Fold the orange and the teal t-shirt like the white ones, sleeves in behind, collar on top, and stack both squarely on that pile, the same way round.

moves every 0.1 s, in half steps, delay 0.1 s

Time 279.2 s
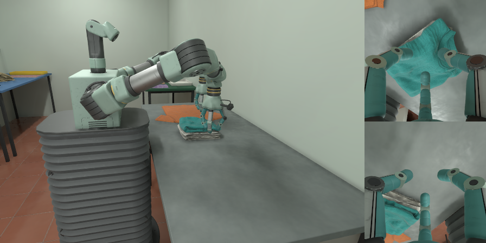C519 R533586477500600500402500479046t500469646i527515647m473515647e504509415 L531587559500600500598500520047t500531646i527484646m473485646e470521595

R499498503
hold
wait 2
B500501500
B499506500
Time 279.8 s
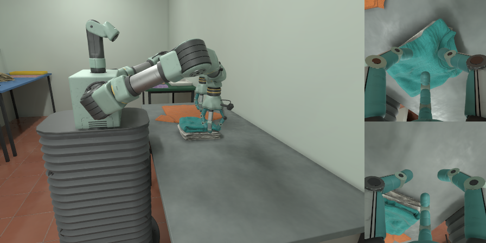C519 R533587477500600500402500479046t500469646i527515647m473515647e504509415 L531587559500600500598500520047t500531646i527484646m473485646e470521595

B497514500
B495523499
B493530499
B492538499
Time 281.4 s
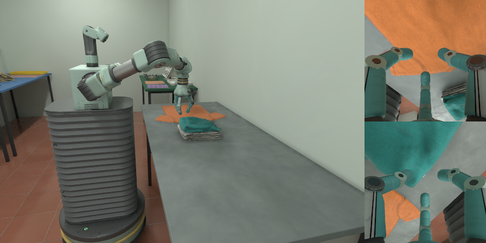C519 R499587547500600500402500481046t500469646i527515647m473515647e470509486 L499587629500600500598500519047t500531646i527484646m473485646e438521666

B484572498
B485569499
B486565499
B487560499
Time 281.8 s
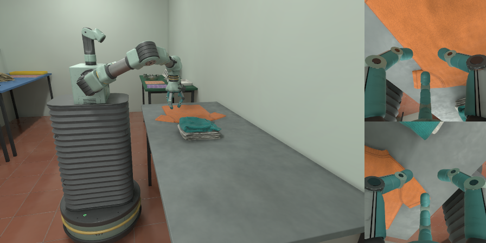C519 R487586574500600500402500481046t500469646i527515647m473515647e457509512 L487587656500600500598500518047t500531646i527484646m473485646e427521692

B488554498
B490548498
B491541499
B493534499
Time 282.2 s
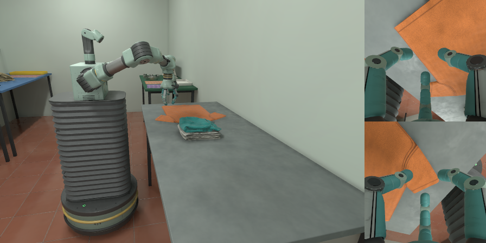C519 R477586595500600499402500482046t500469646i527515647m473515647e448509533 L478587676500600500598500518047t500531646i527484646m473485646e418521713

B494526500
B496519499
B497510500
hold
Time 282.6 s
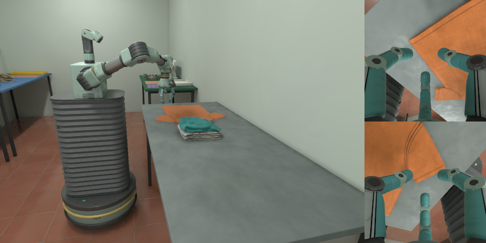C519 R473586605500600499402500482046t500469646i527515647m473515647e443509543 L473587686500600500598500518047t500531646i527484646m473485646e413521723

hold
hold
hold
hold
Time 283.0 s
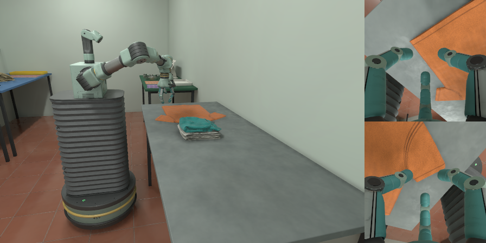C519 R473587605500600500402500482046t500469646i527515647m473515647e442509544 L473587686500600500598500518047t500531646i527484646m473485646e413521724

R494504502 L494504500m501500500
R494514500t500501500i499499500m502499500 L492512496500498500500t500497499i495503498m505503498
R491524497500498500500i499500500m501500500 L491524492t500498500i499501500m501500500
R489532497 L491532492t500497499i496503499m505502499
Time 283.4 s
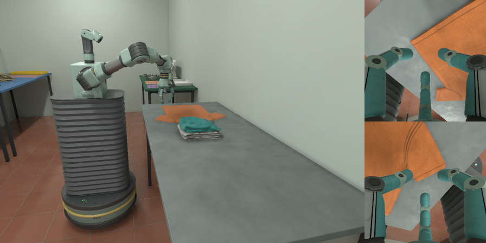C519 R472587605500600500402500482046t500469646i527515647m473515647e443510544 L472587686500600500598500518045t500531646i526485646m474485646e413521724

R487538498 L489540491500498500500t500500501i501500501m499499501
R485546499500498500500i499499500m501499500 L487546492t500498499i496502499m504502499
R483552499500498500500m501500500 L486552490500496500500t500500501i501499501m499499501
R481556500m500500499 L484556488t500498499i497502499m503502499
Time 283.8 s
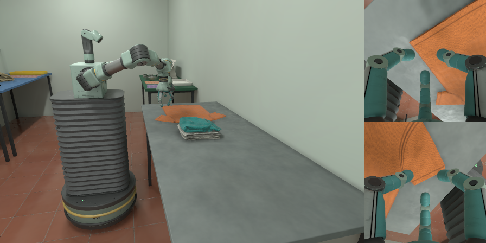C519 R471594605500600500402500481044t500470646i526515646m474515647e444513543 L471594685500600500598500519040t500529646i524486646m476486646e413525725

R481556500500498500500m499500500 L484556488t500500501i502499501m498499501
R482552497502498499500m501499500 L484554488500498500500t500498499i497502499m503502499
R485546499t500501500m500500501 L486546490t500500501i501499501m499499501
R487540498500498500500 L489540491499498498500t500498499i497502499m503502499
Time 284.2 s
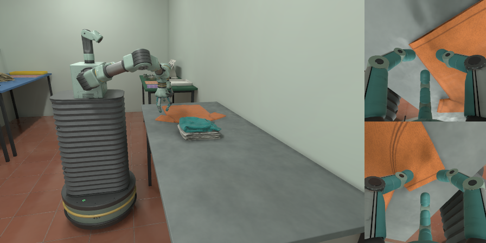C519 R468603605500600500402500480043t500470646i525514646m474515646e446518543 L469603683500600500598500520038t500528646i523487646m477487646e414531726

R489532499500498500500 L491532492499498498500t500500501i501499501m499500501
R489526499 L492526494
L492514496500498500500i502499501m498499501
R496506499
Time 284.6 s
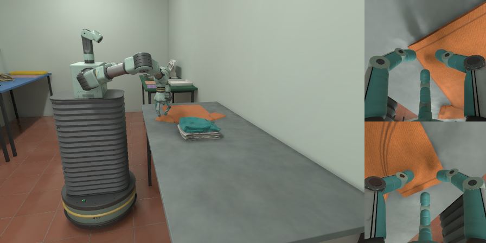C519 R466610605500600500402500478042t500471646i525514646m474515647e447522543 L468610682500600500598500522037t500527646i522487646m478487646e415535727

hold
R497498499500498500500 L498498501
hold
hold
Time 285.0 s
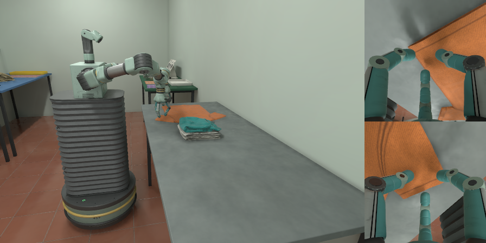C519 R466611605500600500402500478042t500471646i525514646m474515647e448522543 L467611682500600500598500522038t500527647i523487647m477487647e415535727

L497498499
hold
hold
L497498499
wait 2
R498504501 L499504496
R498512501 L499512496
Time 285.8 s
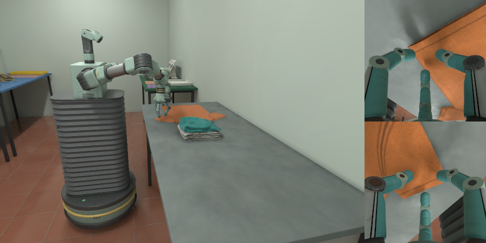C519 R466611605500600500403500478042t500471646i525514646m474515647e448522543 L467611682500600500598500522038t500527647i523487647m477487647e415535727

R497518499 L498516494
R497518499 L497518497
R497514499 L497514497
R497512499 L497512499
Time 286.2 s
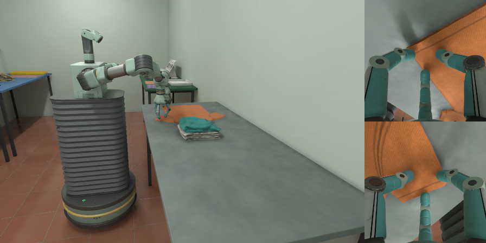C519 R466614605499600500403499478042t500471646i525514646m474515647e448524543 L467614681500600500598500522038t500527647i523487647m477487647e416537726

R498508501 L497508499
R498508501 L497506499
R498506501 L497506499
hold
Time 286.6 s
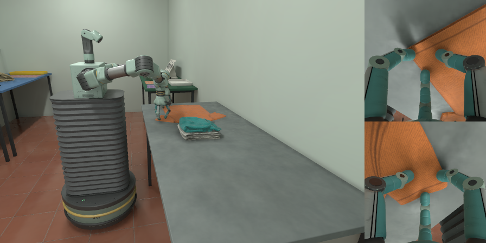C519 R466616605500600500403500478042t500471646i525514646m474515647e449525544 L467616681500600500598500522038t500527647i523487647m477487647e416538726

R497502499 L498504501
R497502499m500500499
hold
hold
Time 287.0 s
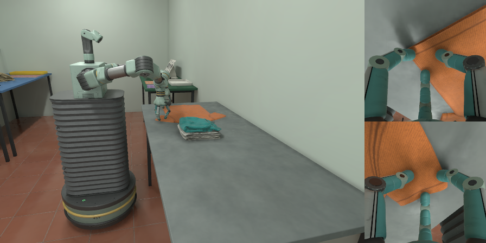C519 R466616605500600500403500478042t500471646i525514646m475514646e449526544 L467616681500600500598500522038t500527647i523487646m477487647e416539726

hold
Rt500503499i496498499m503498499 Lt500497499i497502499m503502499
Rt500510497i487493495m512493496 Lt500493498i491505497m509505497
Rt500517494i479488490m520488491 Lt500489496i486508494m514508494
Rt500517493i480488489m520488490 Lt500490496m513508494
Rt500513495i485491492m516491492 Lt500490496i488507494m513507494
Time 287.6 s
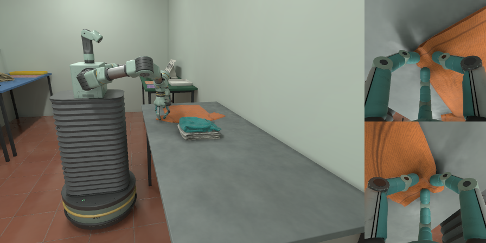C519 R466617605500600500403500478013t500483642i511506640m488507641e449526544 L467617681500600500598500522018t500519644i514492643m486492643e416539726

Rt500504500i496498500m505498500 Lt500494499i494503498m506504498
Rt500501502i498500502m502500502 Lt500495499i495503498m505503498
Rt500499502i500501503m500501502 Lt500497500i497501500m504502499
Rt500500501m501501501 Lt500496499i496502499m505502498
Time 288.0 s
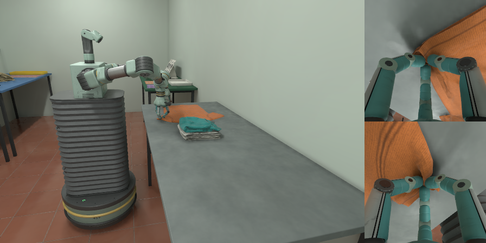C519 R466617605500600500403500478004t500488642i508503641m491504641e449526544 L467617681500600500598500522005t500512642i508496641m492496641e416539726

Rt500500502i501501502m500501502 Lt500498500i497501500m504502499
Ri501501502m499501502 Lt500494498i492504496m509504496
Rt500497502i504503503m497502503 Li492504496
Rt500498501 Lt500489495i487507492m514508492
Rt500502500i498499500m502499500
Rt500507497i491495495m509495495 Lt500484491i481510486m520511486
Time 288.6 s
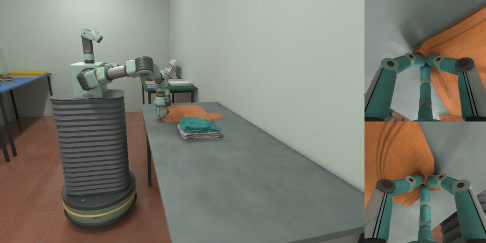C519 R466617605500600500403500478010t500486645i511506645m489506645e449526544 L467617681500600500598500522003t500511643i507496642m492496642e416539726

Rt500512494i484491490m515492490 Lt500483491i480511486m520511485
Rt500517490i479488485m521488485 Lt500482489i479511484m522512483
Lt500482489i479512484
Rt500517489i477488482m522489483 Lt500482489i478512483m523513483
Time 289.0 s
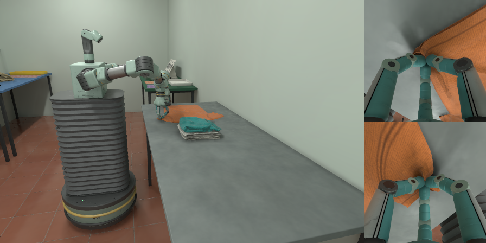C519 R466617605500600500403500478001t500491643i507504643m493502643e449526544 L467617681500600500598500522002t500510644i507496642m492496642e416539726

Rt500518489i477487482m523489482
hold
Lt500481489m523513482
hold
Lt500481488
Lt500481488
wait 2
R498494501 L497498499
R497492499 L496496499
R496488499 L496492499
R494488500 L494490500
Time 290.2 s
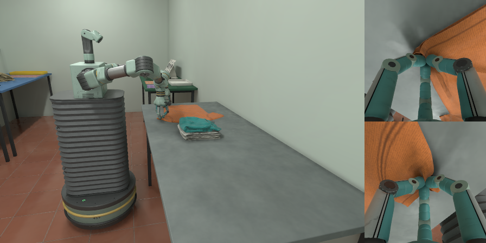C519 R466616605500600500403500478001t500491643i507504643m493502643e449526544 L467616681500600500598500522002t500510644i507496643m493496643e416539726

R494488500 L494488500
R491488499 L493488498
R491486497 L491488497
R489486497 L489488497
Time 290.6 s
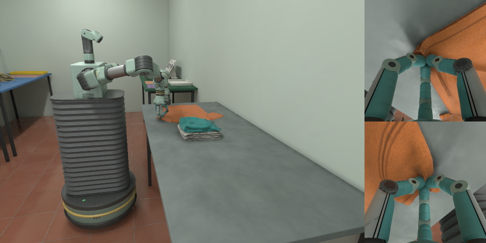C519 R465614604500600500403500478000t500491643i507504643m493502643e448525543 L467615681500600500597500522002t500510644i507497643m493496643e416538727

R486488496 L486490496
R482490497 L484490497
R480490496 L480492496
R475490495 L477492495
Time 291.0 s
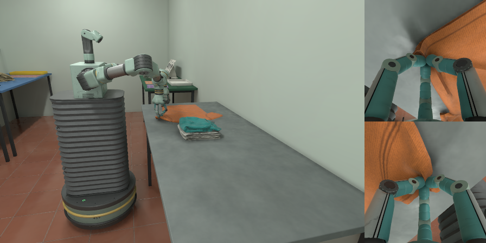C519 R463613604500600500403500478000t500491643i507504643m493502643e448524542 L465614680500600500598500522002t500510644i507497643m493496643e415537727

R470490493 L471492495
R463490491 L467492494
R461492489e494488494 L462492493
R457492491e494488494 L457492491
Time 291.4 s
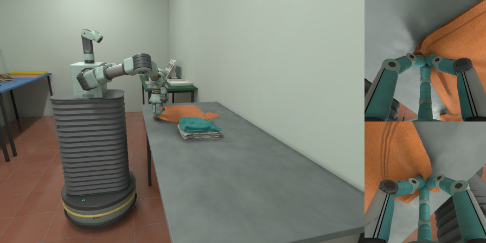C519 R458612603500600500403500478000t500491643i507504643m493502643e447522541 L460613679500600500598500522002t500510644i507497643m493496643e413536729

R455494489 L455494489
R453492490 L453494490
R450494489 L453494490
R450494489 L453494490
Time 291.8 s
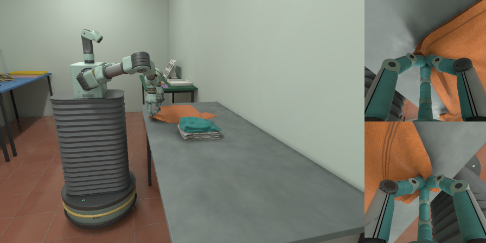C519 R451611601500600500403500478000t500491643i507504643m493502643e446520539 L453612678500600500598500522002t500510644i507497643m492496643e411535732

R452496488 L453496490
R455496489 L455496491
R457496491 L457496491
R460496492 L462496491
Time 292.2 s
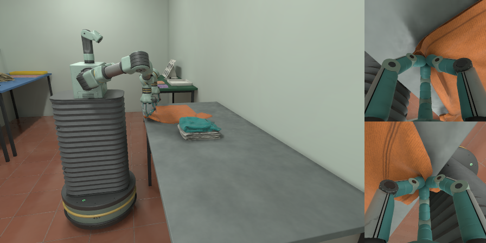C519 R444610599500600500403500478000t500491643i507504643m493502643e445520537 L445612676500600500598500522002t500510644i507497643m492496643e409535734

R464496493 L464498493
R466496492 L467498494
R468498493 L468498493
R472498492 L471498495
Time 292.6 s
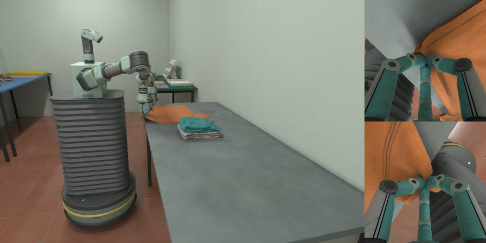C519 R438610598500600500403500478000t500491643i507504643m493502643e444520536 L440612675500600500598500522002t500510644i507497643m492496643e408535735

R480498496
R489498497
R496498499 L496498499
hold
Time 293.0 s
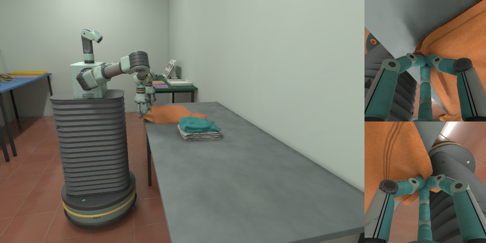C519 R435610598500600500403500478000t500491643i507504643m493502643e444520535 L437612674500600500597500522002t500510644i507497643m492496643e407535736

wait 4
R503492501 L500496500501500502500
R507488502 L500494500499500503500
R509482503 L502492499499500504500
R512482505499500503500 L503490501499500504500
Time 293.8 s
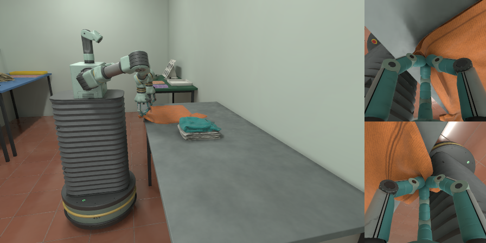C519 R436609598500600500403500478000t500491643i507504643m493502643e444519535 L437611674499600500598501522002t500510644i507497643m492496643e407535736

R512480505 L503490501499500504500
R516480505499500503500 L503492501499500504500
R516478505 L503492501499500504500
R519478507501500502500 L503492501499500504500
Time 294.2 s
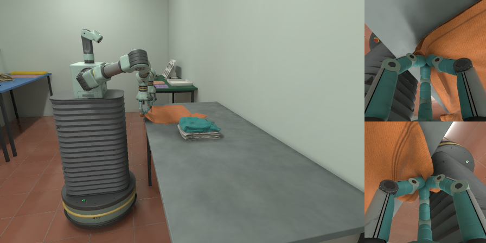C519 R438606598498600499403498478000t500491643i507504643m493502643e443518535 L438610675496600499597504522002t500510644i507497643m493496643e408535735

R519476507501500502500 L505490503499500504500
R521476508499500503500e498486507 L505490503497500505500
R525474507499500503500e497484511 L505490503497500505500
R528474508499500504500 L507490502497500505500
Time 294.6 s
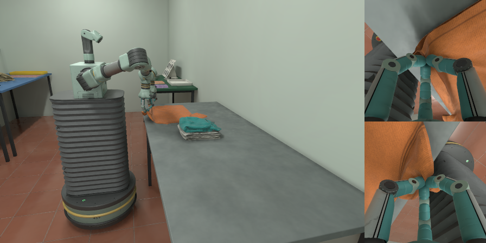C519 R442603600497600499403497478000t500491643i507504643m493502643e443516535 L439609675493600498597507522002t500510644i507497643m493496643e408534735

R530474509499500504500 L508490504498500507500
R533474511499500504500 L509490503498500507500
R537470511499500504500i476487481 L512490505500500506500
R540468512499500504500 L512492505500500506500
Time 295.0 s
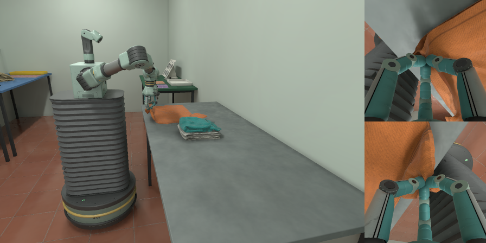C519 R447599601494600499403494478000t500491643i507504643m493502643e442514537 L440608676490599497597511522002t500510644i506497643m493496643e408534735

R545468515499500504500 L514492506500500506500
R547470514 L516492505498500507500
R549474516499500504500 L516492505498500507500
R549478516499500504500 L519492507498500507500
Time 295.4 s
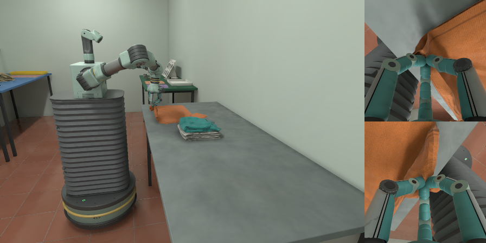C519 R455594604492600498403491478000t500491643i507504643m493502643e443512540 L443607676486599497596515522002t500510644i506497643m492496643e409533733

R549488516497500505500 L519496507498500507500
R551500515497500505500 L519498507498500507500
R550516513497500505500 L519502507498500507500
R550526513498500507500 L519506507499500509500
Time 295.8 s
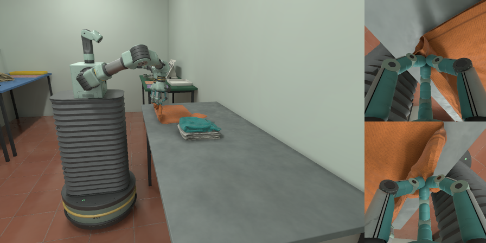C519 R463593606488599497403488478000t500491643i507504643m493502643e444512545 L446607678482598495596519522002t500510644i506497643m492496643e411533732

R549534514 L521508506499500509500
R546536513498500507500 L521508506499500509500
R544536511 L519508507498500507500
R539532511498500507500 L516506505498500507500
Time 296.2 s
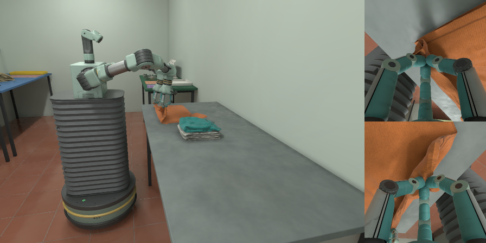C519 R472598608484599496404484478000t500491643i507504643m493502643e448517551 L450608679477597494595524521002t500510644i506497643m492496643e413534729

R533530511500500506500 L514508504498500507500
R530526509498500507500 L514506504498500507500
R525524507 L511506503498500507500
R523522505497500505500 L509506503498500507500
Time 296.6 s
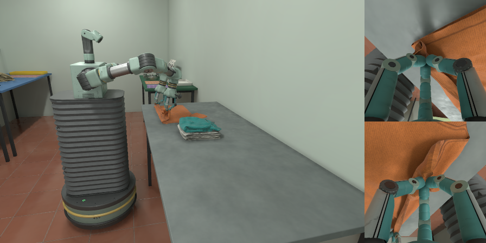C519 R478604610480598495405480478000t500491643i507504643m493502643e450523557 L453610680472596493594528521002t500510644i506497643m492496643e415536727

R521520506499500504500 L509506503499500509500
R518518505500500506500 L509506503
R516516505 L509504501500500506500
R516514503499500504500 L506504500498500507500
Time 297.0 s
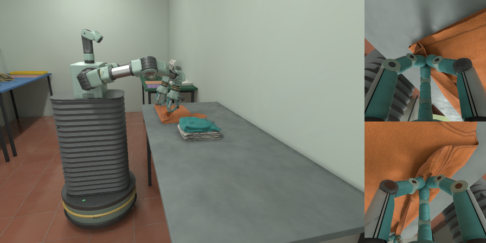C519 R482607611477597495405476478000t500492643i507504643m493502643e452527562 L455611680468594492592533521001t500510644i506497643m492496643e417537724

R512514505497500505500t500518489 L504504501499500509500
R509514503498500507500 L504504501499500509500
R509512501 L504504501499500509500
R507510502499500504500i476486481m524489482 L504502501498500507500
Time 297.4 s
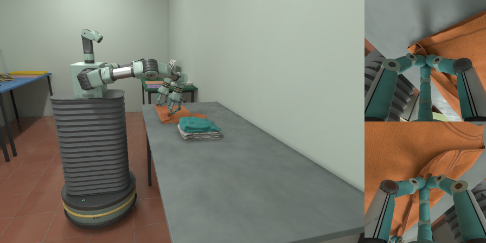C519 R484610612474596494406473478000t500492643i507504643m493502643e453530566 L456612680464593492590537520001t500510644i506497643m492496643e419538722

R506510500499500504500 L503502501498500507500m524513481
R504508501497500505500 L503500501498500507500
R503506501499500504500 L500500500
Li478513482
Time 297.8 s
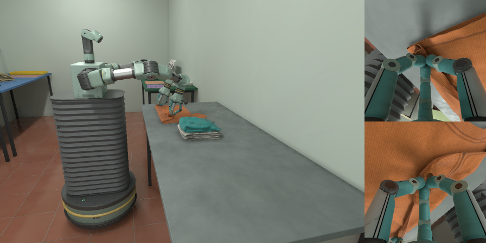C519 R485612612471595493407470479000t500492644i507504643m493502643e454533569 L457613681460591490589542520001t500510644i506496643m493496643e420539719

hold
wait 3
R497496497
hold
hold
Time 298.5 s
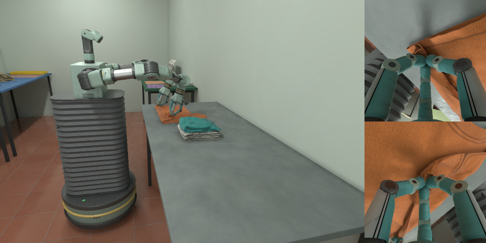C519 R486613613470595493407469478000t500492644i507504643m493502643e454534570 L457613681459591490588542520001t500510644i506497643m492496643e421539719

R497498497
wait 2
R497498499i477486482m523489482 L498498501501500497500
R500496500499500498500t500515491i479488485m521490486 L500498500t500482489i479512484m522512483
R502496499t500511494i484491490m516493490 L500496500503500495500t500485491i482510486m520511486
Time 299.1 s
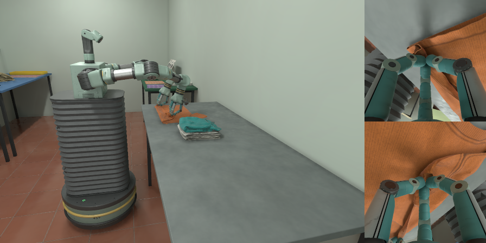C519 R486612612470595493407469478000t500492644i507504643m493502643e454534570 L457613681459591490588542520001t500510644i506497643m492496643e421539719

R502496499501500496500t500509495i487492492m513495492 L500496500502500493500t500486492i483510488m519510487
R500496500t500505497i491495495m509498495 L500496500t500490495i488507492m513507492
R500496500501500496500t500497500i501501500m499503500 L500496500500500494500t500501500i500499500m501500500
R500494500t500490502i508505503m492508503 L502494499500500494500t500507502i508495503m493495503
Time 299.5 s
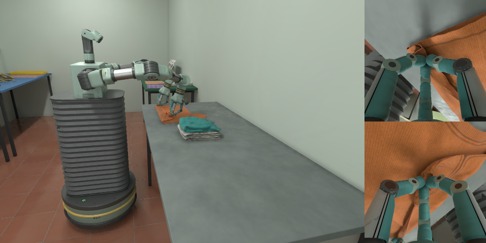C519 R486612612472596493407471478001t500491644i507504644m492502643e454534570 L457613681462592491590539520002t500510644i507497643m492496643e420539720

R500494500501500496500t500491503i509505503m491508504 L502494499502500493500t500509503i511493504m491494504
Rt500489502i512507502m489508503 L500494500502500493500t500510502i512493503m489493503
R497494499501500496500t500495501i506503501m494504501 Li506496502m494496501
R497494499t500494500i506504500m494504500 L498494501500500494500t500505500i505497500m495497500
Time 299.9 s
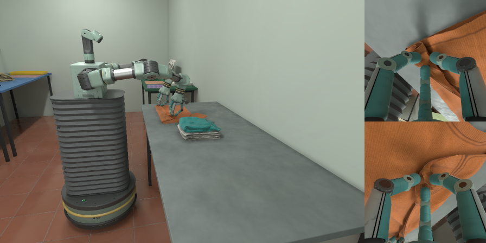C519 R487612613474596494406473478020t500481647i516509646m484509647e454533569 L458612681465593492591536521021t500519647i516491646m485491647e419538721

R497492499501500496500i503502500m497502500 L500494500503500495500m497498500
R497492499t500494500i505503500m495503500 L499492498502500493500t500504500i504498500m496498500
R497492499503500495500m496502500 L497492499502500493500t500503500
R497492499502500493500 L497492499501500489500
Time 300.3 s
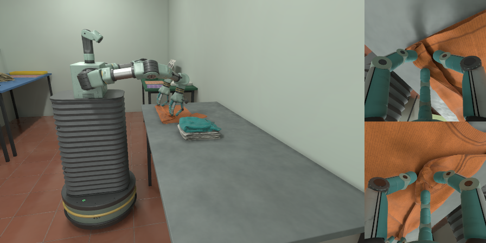C519 R487611613475597494406475478033t500475647i521512646m479513647e453532568 L458612681468595493592533521031t500524647i520488646m480488647e419538722

R496492499503500489500i502501500m498501500 L496492499504500486500t500502500m498499500
R495490497503500484500t500499500 L497490499505500484500t500501500i501499500
R493488498505500482500 L496488499505500482500
R493486498505500482500 L497486499505500482500
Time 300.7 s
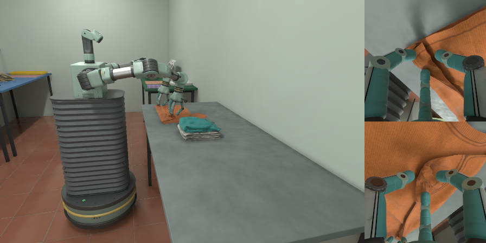C519 R487610613481598495404480478040t500472647i524514646m476514647e453530565 L458611681475597494594526521036t500526647i522487647m477487647e417536724

R493486498505500484500t500499500i501500500m499500500 L497486497505500482500t500501500
R491486499503500484500 L497486497505500482500i501500500
R492486496503500484500 L495486497505500482500
R491482497503500482500 L497484499502500480500
